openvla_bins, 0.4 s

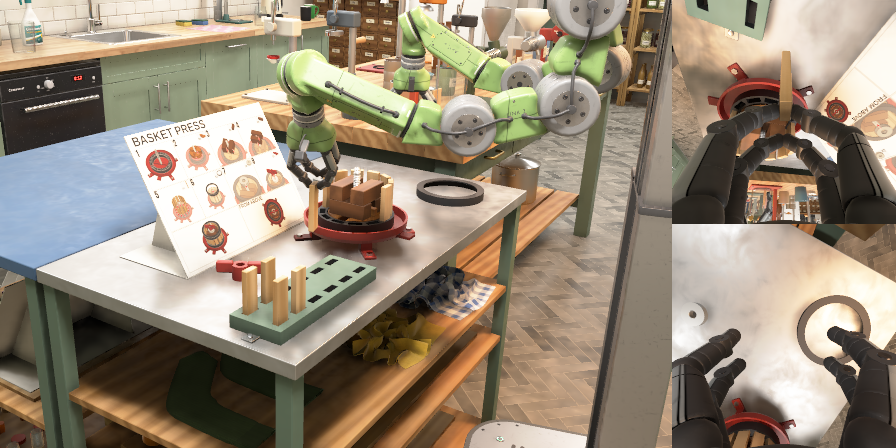R 190 -269 1951, -1 85 53, 99 6 -8, 89, tips 19 -52 147, 18 53 147, -18 53 147, -18 -52 147. L -38 -95 1515, 8 69 72, -97 -12 23, 6, tips 18 12 145, 18 -10 146, -18 -6 146, -18 4 146. Base. Camera 630, 2 -93 -36

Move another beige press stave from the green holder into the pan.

128 128 128 128 128 128 181 128 128 128 128 128 128 128 128 128 128 128 128 129 97 198 131 105 119 0 128 128 128 128 128 128 128 128 128 128 128 128 128 128 128
